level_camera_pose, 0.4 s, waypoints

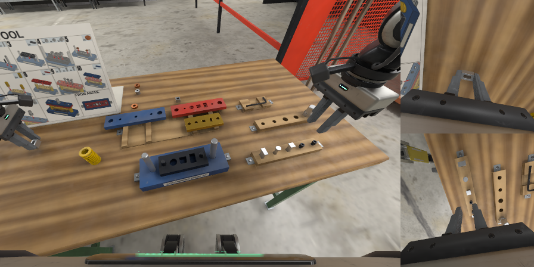R 292 272 245, 0 100 0, -24 0 97, 24. L -540 391 271, 0 100 0, 30 0 -95, 27. Base. Head 0 52. Camera 1283, 0 79 62, 100 0 0
R573568311500600500476500597024 L365598318500600500530500405027 B500500500 E500500

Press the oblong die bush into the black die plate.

L403585313500600500528500404000
